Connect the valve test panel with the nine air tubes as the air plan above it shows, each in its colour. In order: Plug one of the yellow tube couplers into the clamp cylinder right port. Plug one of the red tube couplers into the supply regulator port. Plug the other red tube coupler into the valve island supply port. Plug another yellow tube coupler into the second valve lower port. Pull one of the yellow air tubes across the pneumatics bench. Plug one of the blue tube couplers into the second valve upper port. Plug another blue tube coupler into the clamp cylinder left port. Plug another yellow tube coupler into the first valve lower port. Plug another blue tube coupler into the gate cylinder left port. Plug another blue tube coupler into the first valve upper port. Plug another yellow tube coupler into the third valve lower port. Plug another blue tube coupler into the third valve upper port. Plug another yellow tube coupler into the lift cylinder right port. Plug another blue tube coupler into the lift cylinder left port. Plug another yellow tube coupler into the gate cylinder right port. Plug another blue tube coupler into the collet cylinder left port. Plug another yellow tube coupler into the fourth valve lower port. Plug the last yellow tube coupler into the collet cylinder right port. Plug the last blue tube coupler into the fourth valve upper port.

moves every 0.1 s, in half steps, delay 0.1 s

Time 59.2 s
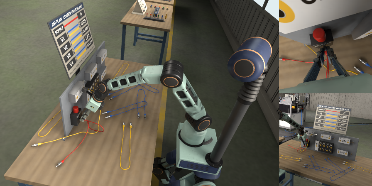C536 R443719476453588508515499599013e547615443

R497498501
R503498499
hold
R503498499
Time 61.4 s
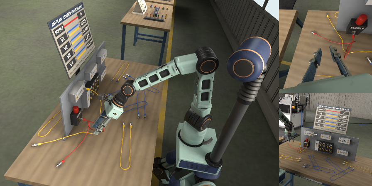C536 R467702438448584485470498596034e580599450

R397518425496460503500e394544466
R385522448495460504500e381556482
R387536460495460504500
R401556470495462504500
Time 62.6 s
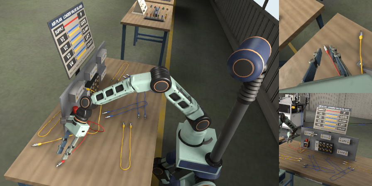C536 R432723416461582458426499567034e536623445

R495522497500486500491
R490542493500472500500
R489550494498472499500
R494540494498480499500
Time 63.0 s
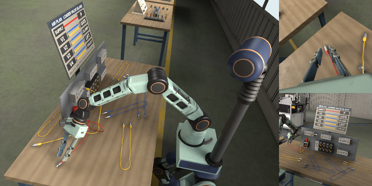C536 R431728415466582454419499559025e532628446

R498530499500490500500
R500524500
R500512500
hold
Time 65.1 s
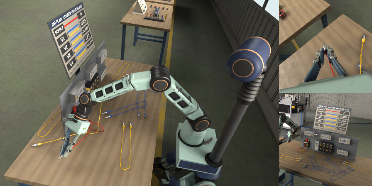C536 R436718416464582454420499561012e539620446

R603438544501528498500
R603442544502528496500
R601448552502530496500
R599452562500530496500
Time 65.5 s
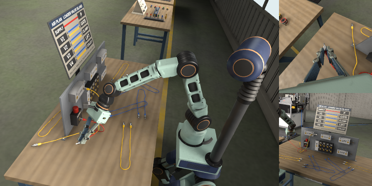C536 R457703425455581463435499576012e565603450

R589458579499530497500
R576468595502530496500
R559480611502530496500
R539488623501530498500
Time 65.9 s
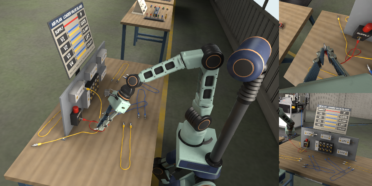C536 R476694442449582474454499589013e591597459

R522498628501530498500
R513504629502530496500
R501512630501530498500
R490520629501532498500
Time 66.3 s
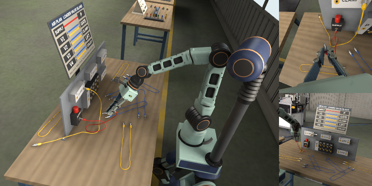C536 R483692469445582485475500597013e599596463

R478530626503532499500
R464536619503530499500
R448544610502530501500
R437550598502530501500
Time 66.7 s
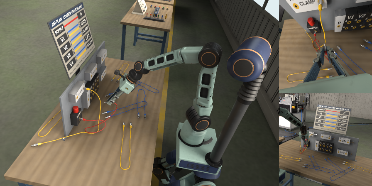C536 R478698495444583498497500600013e586597462

R431548570502524501500e393534493
R429544544502516501500
R438536519
R453526507
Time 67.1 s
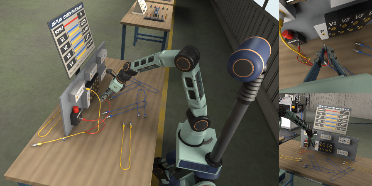C536 R464709511445583508514500599013e562604461

R472514501
R489504499
hold
hold
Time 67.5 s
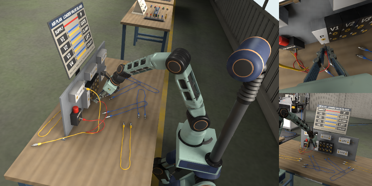C536 R457712513445583509515500599012e556608461

R490500502500504500500
R480500503502506501500
R480502503
R485500503
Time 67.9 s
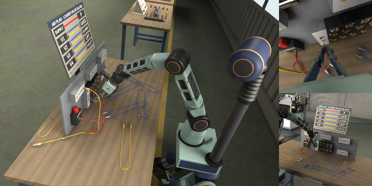C536 R455712513444583510517499598013e554608461

R489498503500500500500
R490500502
R491500500
R491498500
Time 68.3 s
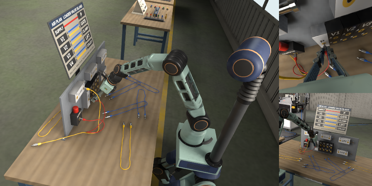C536 R453712514445583511518499598013e552610460

R495498502
hold
hold
R487498502
R480498503
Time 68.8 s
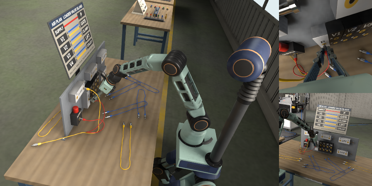C536 R452713513445583511517499598013e551610460

R478498504
R476498503
R473498504
R475496505
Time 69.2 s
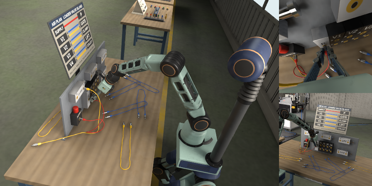C536 R450712514446583510517499598012e549612460

R476496503
hold
R476496503
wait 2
R484498500
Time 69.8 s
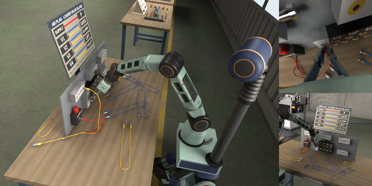C536 R449712514447584510517499598013e548612460

R491502500
R498502499
R504502497
hold
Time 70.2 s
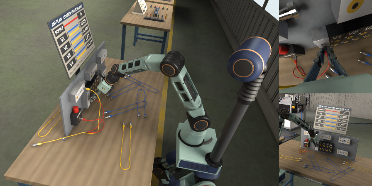C536 R450713514445583511518499598013e549611460

hold
R504500497498500499514
hold
hold
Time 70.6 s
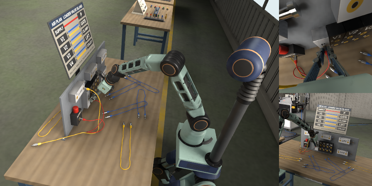C536 R450713514445583511518499598016e550611461

hold
R503498499
R522478498
R543454491
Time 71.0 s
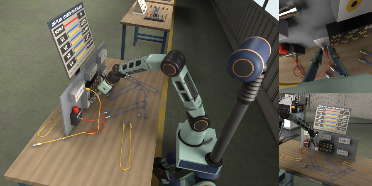C536 R451712513445583511518499598027e550611460

R567436477502498501500
R581434459503496499506
R587444440501492498500
R584460423502490496500
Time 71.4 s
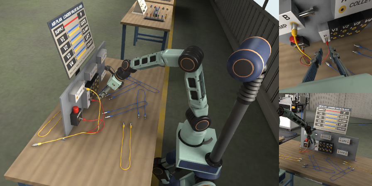C536 R466699507444582510515498599032e568602458

R572476412504492497500
R561484403504492497500
R544488392504490497500
R525488384503490499500
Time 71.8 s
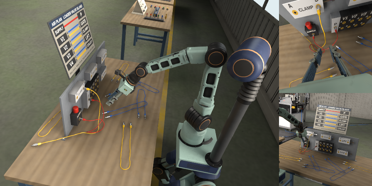C536 R481693487443582508508496600033e595597464

R508492375503490499500
R494496375503490499500
R484502373503488499500
R478502372503488499500
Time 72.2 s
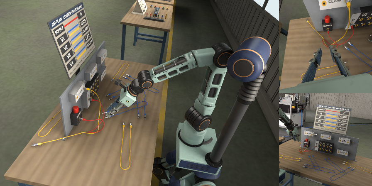C536 R482692460443582507501493600033e601597464

R462502380502488501500
R444506393500490500500
R418514415500488500500
R397520447502488501500
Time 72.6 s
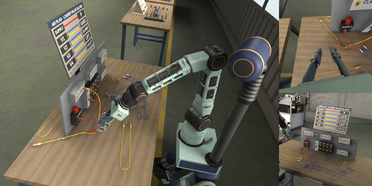C536 R472693435443582504493491599033e590597456

R382522480502488501500
R374522503504488502500
R373522516503490504500
R377522518502490505500
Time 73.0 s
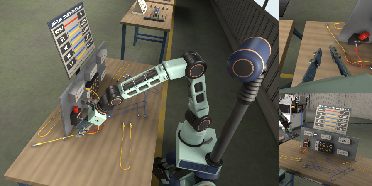C536 R447698431443582501485488598033e568603447

R374522519503488504500
R374522519503488504500
R376524520503490504500
R376532520503490504500
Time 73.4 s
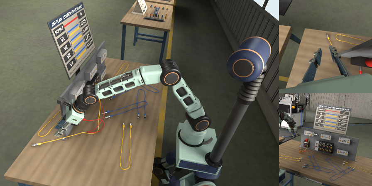C536 R420703434443582498477486596033e545615447

R389546518502488505500
R406562518502490505500
R438570514503492504500
R469570506
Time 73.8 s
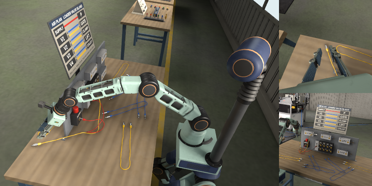C536 R398715436443582495470485594033e525636451

R491542504
R498516504
hold
hold
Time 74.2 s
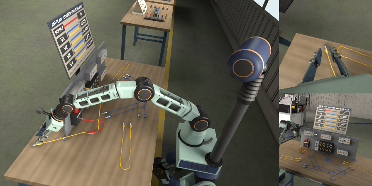C536 R396723437442581495469484594033e521643451

hold
hold
R493522501499512502492
R487542500499522502500
R488546498499520502500
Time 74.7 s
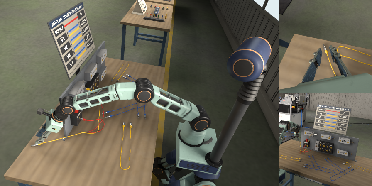C536 R395726437441581498475484595030e520643450

R493538501500516500500
R497528501
R499522497
R502512501
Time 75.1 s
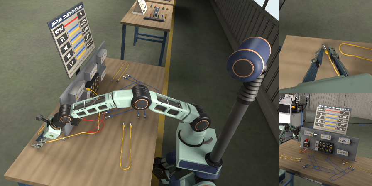C536 R393733437441581503484484597025e518650444

hold
hold
R500504500500500500475
hold
hold
